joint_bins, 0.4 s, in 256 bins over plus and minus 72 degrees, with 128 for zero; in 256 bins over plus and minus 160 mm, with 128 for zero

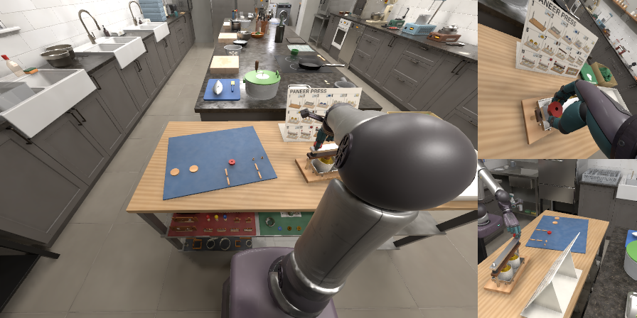R joints 7 11 -16 102 -5 31 14, 527 -191 1041, 0 1 -100, 84 -54 -1, 27, tips 15 26 124, 24 68 126, 6 68 126, -10 41 57, -21 40 52. Torso joints 627. Base. Head 0 48. Camera 21 153 1511, 67 0 -74, 0 -100 0

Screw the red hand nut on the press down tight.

103 143 110 112 107 167 207 32 128 128 128 128 128 128 128 128 128 127 129 127 128 129 127 128 128 128 128 128 128
